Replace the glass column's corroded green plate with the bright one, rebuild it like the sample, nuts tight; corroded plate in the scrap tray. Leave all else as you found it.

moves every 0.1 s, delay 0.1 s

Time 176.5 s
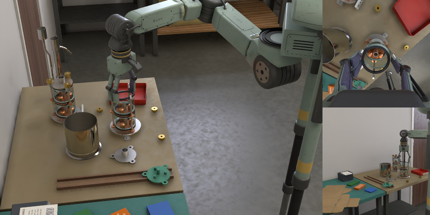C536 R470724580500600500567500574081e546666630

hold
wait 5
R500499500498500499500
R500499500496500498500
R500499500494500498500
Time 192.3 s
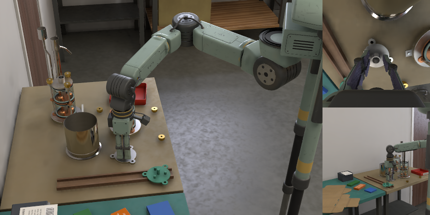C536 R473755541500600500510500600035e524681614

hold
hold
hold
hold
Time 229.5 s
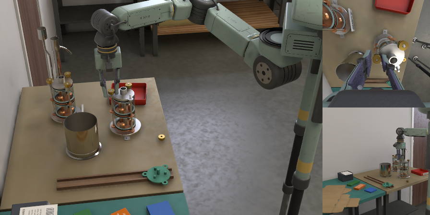C536 R460720577501600500599499516026e537664623

R507500491
R504499507
R499499521
R498500529
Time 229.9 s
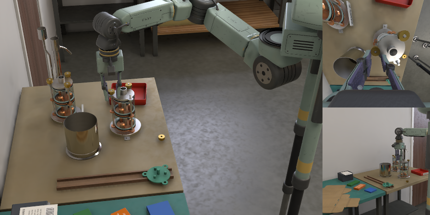C536 R461720573500600500599500516026e537664623

R497500527
R496500514
R496500499
R497500487
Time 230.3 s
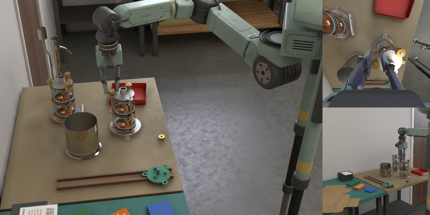C536 R460719583500600499599500516026e539665625

R500500483
R501500481
R501500481
R504500484
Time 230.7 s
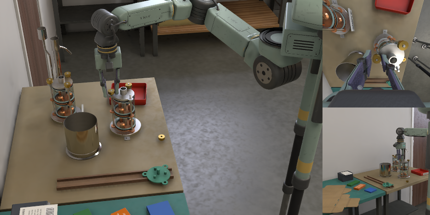C536 R460720576501600500599499516026e536664623

R507500491
R504500507
R499500521
R498500528
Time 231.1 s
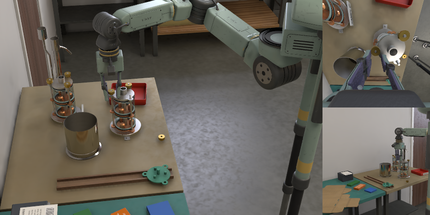C536 R461720573500600500599500516026e537664623

R497500528
R496500514
R496500499
R497500487
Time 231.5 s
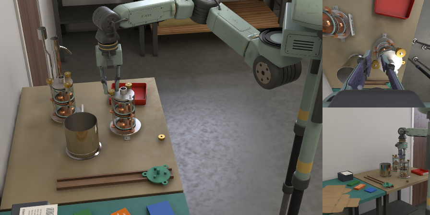C536 R459720583500600499599500516026e539665625

R500500483
R501500481
R501500481
R504500485
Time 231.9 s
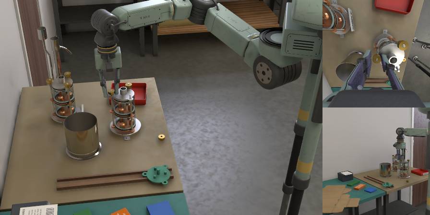C536 R460720577501600500599499516026e537664623

R507499491
R504499507
R499500521
R498500528
